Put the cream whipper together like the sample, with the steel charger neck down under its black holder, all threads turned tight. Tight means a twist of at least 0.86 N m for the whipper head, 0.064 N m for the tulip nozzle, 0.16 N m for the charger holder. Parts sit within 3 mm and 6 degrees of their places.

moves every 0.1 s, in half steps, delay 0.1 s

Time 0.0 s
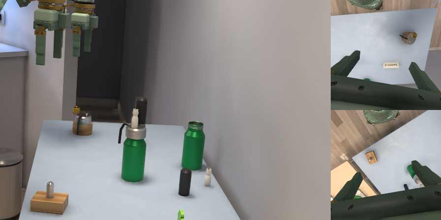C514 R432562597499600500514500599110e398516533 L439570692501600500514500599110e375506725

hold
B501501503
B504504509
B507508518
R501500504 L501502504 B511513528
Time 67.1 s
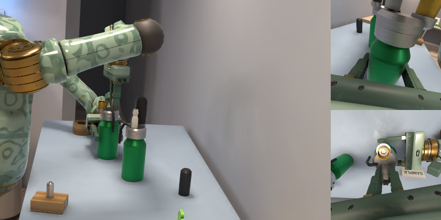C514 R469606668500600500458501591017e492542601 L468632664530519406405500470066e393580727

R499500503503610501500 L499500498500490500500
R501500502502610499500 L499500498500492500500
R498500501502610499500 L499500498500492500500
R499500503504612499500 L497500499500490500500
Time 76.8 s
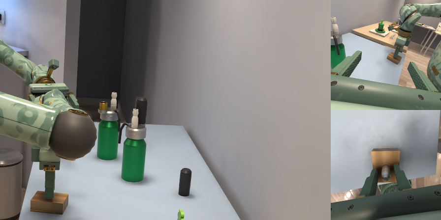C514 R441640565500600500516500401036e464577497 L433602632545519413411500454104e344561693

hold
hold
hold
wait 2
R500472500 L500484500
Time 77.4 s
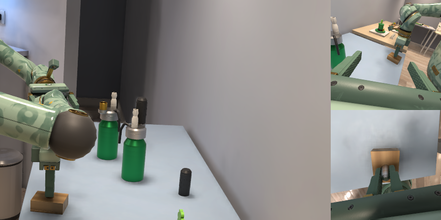C514 R441640565500600500516500401017e464577497 L433602632545519413411500454104e344561693

R500442500 L500472500
R498416501500490500500 L497480499
R498398501500472500500
R500388500498444501500 L500498500
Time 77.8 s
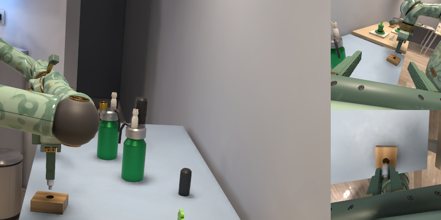C514 R441625565500600501522501402017e465571497 L433598631545519413411500454104e342560693

R500384500498416501500
R498384501498404501500
R497388499500404500500
R497412499500422500500
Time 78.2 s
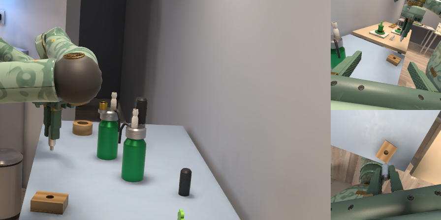C514 R441603565500600500569500428017e465551497 L433598632545519413411500454104e342560693

R497440499500446500500
R500470500500472500500
hold
R500500500
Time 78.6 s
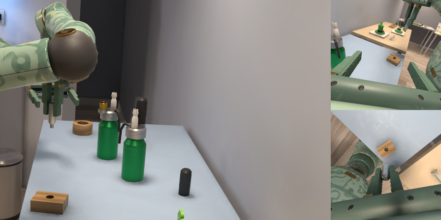C514 R441589565500600500593501464017e463540496 L433598632545519413411500454104e342560693

R500500500500500500500
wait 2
B502501501
B505504504
B509506507
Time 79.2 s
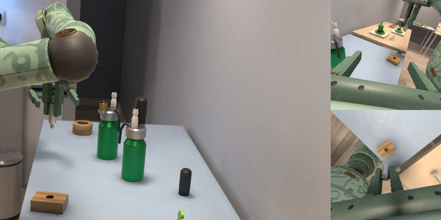C514 R441589566500600500593501464017e463540497 L433598632545519413411500454104e343560693

B512509509
B515511512
B518513514
B520515516
